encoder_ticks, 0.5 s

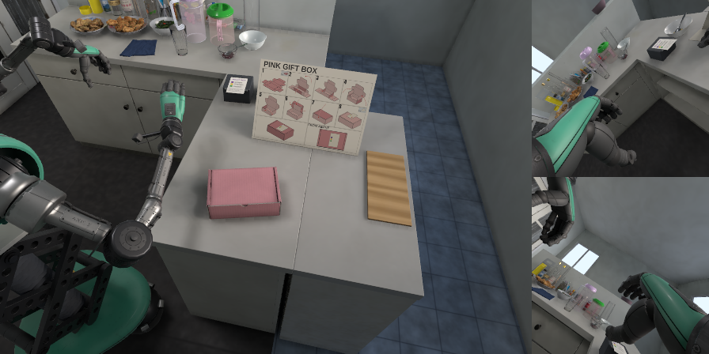R joints 14 56 -13 107 11 10 46, 597 -246 1013, 80 43 -42, 37 21 91, 65, tips 15 7 124, 21 87 125, 4 87 125, -12 87 121, -27 90 109. L joints 79 14 -52 99 35 -109 58, 539 1 1058, 1 1 -100, -100 -5 -1, 71, tips 15 -4 124, 21 -90 125, 4 -89 126, -13 -89 122, -28 -92 108. Torso joints 235. Base. Camera -108 -892 1672, 60 25 -76, 40 -91 2
2209,2684,1901,3264,2170,2163,2572,65,15,7,124,21,87,125,4,87,125,-12,87,121,-27,90,109,2947,2204,1451,3169,2447,806,2712,71,15,-4,124,21,-90,125,4,-89,126,-13,-89,122,-28,-92,108,235,0,0,2048

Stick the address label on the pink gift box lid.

2210,2684,1899,3263,2170,2163,2572,65,15,7,124,21,87,125,4,87,125,-12,87,121,-27,89,109,2947,2205,1451,3168,2447,806,2712,70,15,-4,124,21,-90,125,4,-89,126,-13,-89,122,-28,-92,108,235,89,44,2009
